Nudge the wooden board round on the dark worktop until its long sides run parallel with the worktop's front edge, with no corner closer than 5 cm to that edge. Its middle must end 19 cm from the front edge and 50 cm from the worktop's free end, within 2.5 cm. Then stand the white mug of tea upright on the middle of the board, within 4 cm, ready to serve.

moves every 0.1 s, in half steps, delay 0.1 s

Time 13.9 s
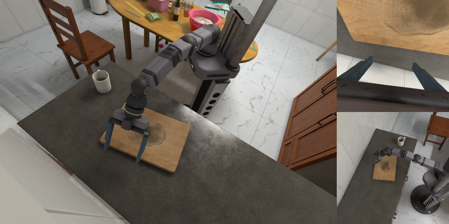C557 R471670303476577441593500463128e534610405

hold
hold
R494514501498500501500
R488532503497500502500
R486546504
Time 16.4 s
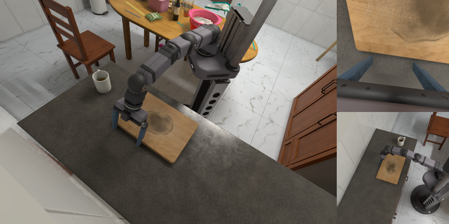C557 R472677328481594473582500443128e533608407

R469432564502492499500
R464446582502490499500
R461460588500490500500
R460466591500490500500
R458470592502488499500
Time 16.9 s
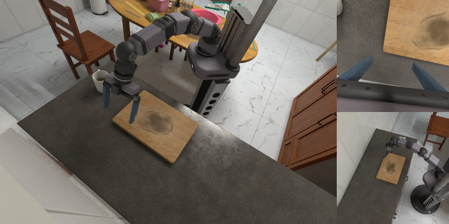C557 R463661348483594472586500450128e531591418

R458472595502488499500
R458474595500488500500
R458474592500488500500
R455478594500490500500
R453486595500490500500
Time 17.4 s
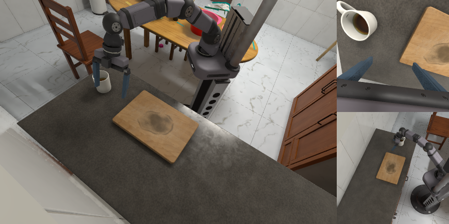C557 R451654374487594470592500460128e527582432

R453492595500490500500
R452498596500490500500
R453502591500490500500
R459504578
R469504560500496500500
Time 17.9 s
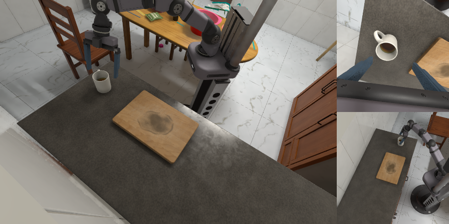C557 R438652400490594468595500469128e519586444

R482502532
hold
R500500500
hold
R500502500
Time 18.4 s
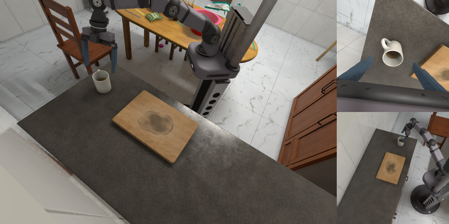C557 R434653406490594468596500470128e515590448

R499520494
R495538489
R494554487
R495562484
R496560486
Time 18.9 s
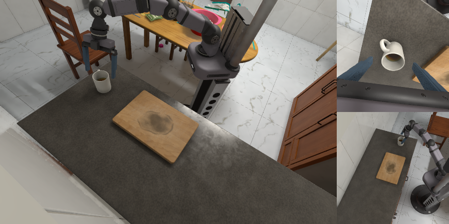C557 R434662404490594468596500470128e514592447

R495554489501500502500
R496546490
R497538492
R499522494
hold
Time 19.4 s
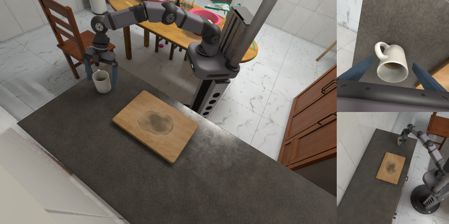C557 R433675401490594469596500470128e513596445

hold
R500498500500500500460
R498500501500500500460
R500500500500500500460
R500500500500500500471
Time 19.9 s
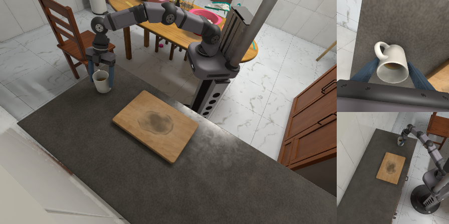C557 R433675401490594468596501470083e512597444

hold
hold
hold
hold
R500484500
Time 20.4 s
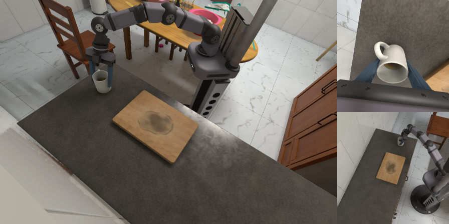C557 R433675401490594468596500470080e512597444

R500468500
R504448495
R514438492
R533444477
R554460462
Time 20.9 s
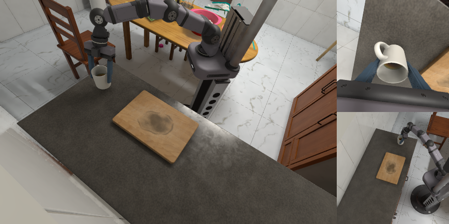C557 R436663398490594468596500470080e516590444

R568478450
R577490445
R580498443
R582498442
R583496441
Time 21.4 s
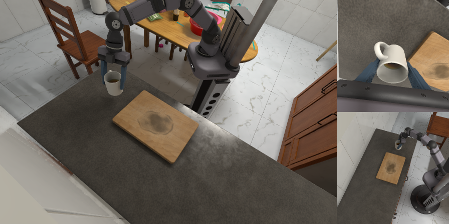C557 R454661384489594469595501470080e527577440

R582496442
R582498442
R580498443
R582496442
R582496442
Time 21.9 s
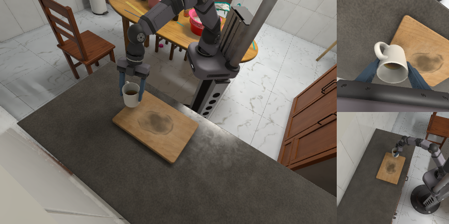C557 R477661368489594469595501470080e540569435

R580498443
R578498444
R571498448
R564502455
R556512461
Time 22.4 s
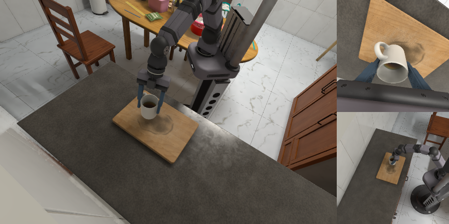C557 R500662352489594469595501470080e551566430

R544520468
R526524481
R512524493
R504514500
hold
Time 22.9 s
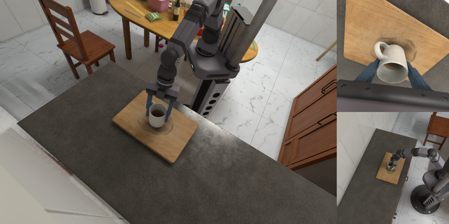C557 R506668347490594469596501470080e553567426

hold
hold
hold
hold
R500500500
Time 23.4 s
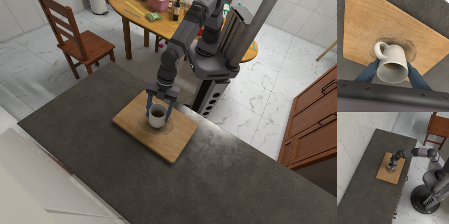C557 R506668347490594469596501470080e553567426

R500502500
R501504502
R501506502
R501506502
R500506500
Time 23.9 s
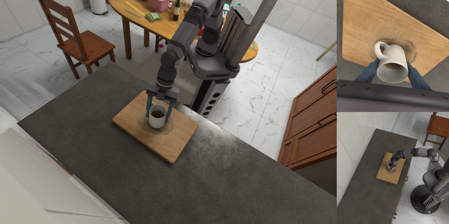C557 R506669347490594469596501470080e552567426

R500498500
hold
hold
hold
hold
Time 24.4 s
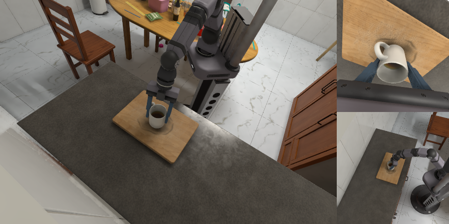C557 R506669347490594468596501470080e552568426

hold
R500500500500500500516
hold
hold
hold
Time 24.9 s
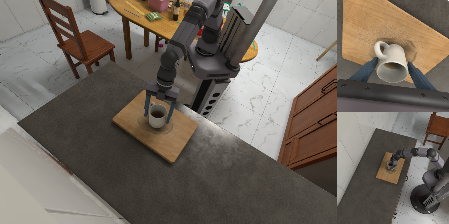C557 R506669347490594468596501470096e552568426

R501498502500500500533
R501480506
R504458510
R505436516
R506422520
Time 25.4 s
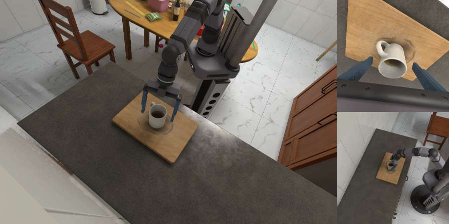C557 R507663348490594468596501470128e554566428

R506416520
R506420517
R505434516
R503452512
R501474506
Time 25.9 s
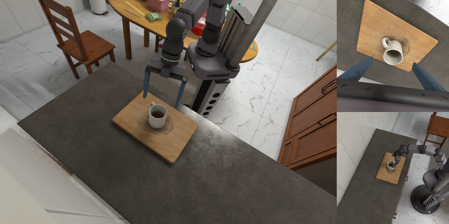C557 R508643353489594468596501470128e559560436

hold
hold
hold
hold
hold
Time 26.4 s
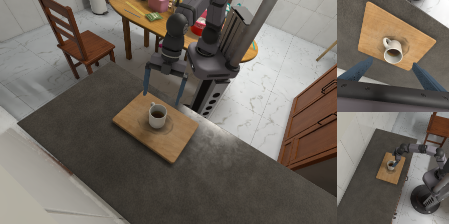C557 R509640354490594468596501470128e560559437

hold
hold
hold
hold
hold
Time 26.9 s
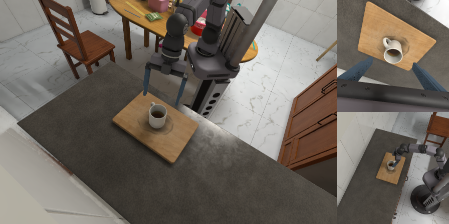C557 R509640354490594468596501470128e559559437

hold
hold
hold
hold
hold
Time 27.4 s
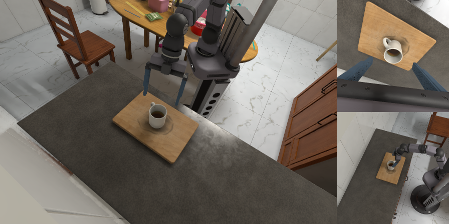C557 R509640354490594468596501470128e559559437

done
